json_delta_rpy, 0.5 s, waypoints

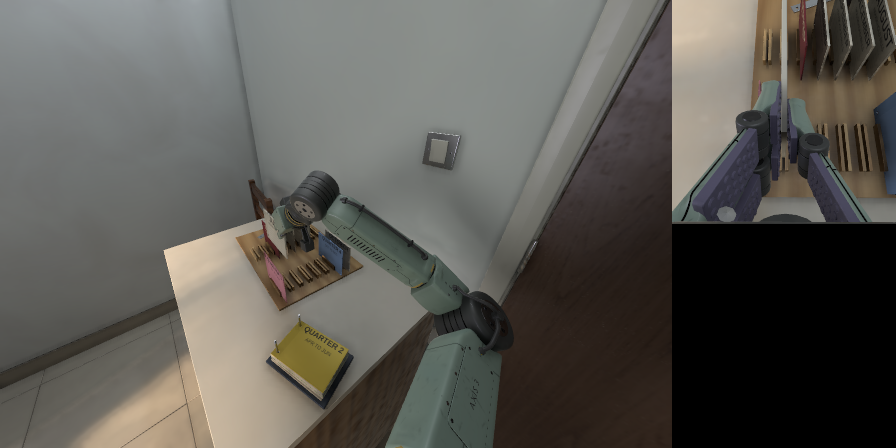R 727 265 232, 51 56 -66, 74 -68 0, 3. Base. Camera 245 18 552, 85 17 -50, 20 -98 0

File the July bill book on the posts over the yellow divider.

{"arm": {"position": {"x": -10.1, "y": -9.8, "z": 11.1}, "rotation": {"roll": 5.7, "pitch": 9.8, "yaw": 2.2}, "grip": 0.00}}
